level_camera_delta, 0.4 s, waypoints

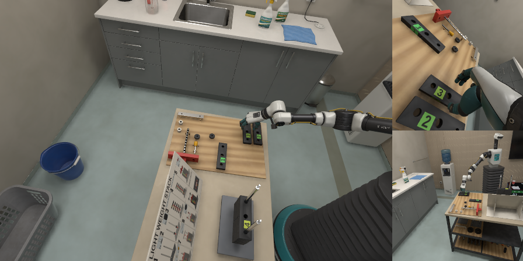R 392 978 764, 1 100 9, -99 0 11, 54, tips 15 12 124, 23 81 125, 6 82 126, -10 40 66, -21 39 60. Base. Camera 1048, 6 80 60, 100 -7 0

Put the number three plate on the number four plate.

R501538504500500500501t500500500m500500500r500500500l500500500 B500500500
